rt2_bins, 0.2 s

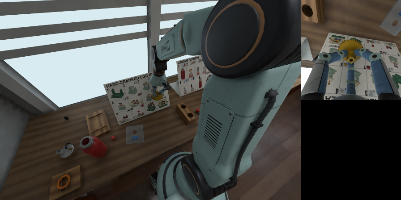R 422 -49 207, 0 0 -100, 37 93 0, 17, tips 0 -17 146, 15 8 146, -14 8 146. Base. Head -25 50. Camera 39 177 666, 58 -27 -77, -42 -91 0

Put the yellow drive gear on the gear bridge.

0 128 128 128 128 128 128 252 128 128 128 128 128 128 128 128 128 128 109 128 128 128
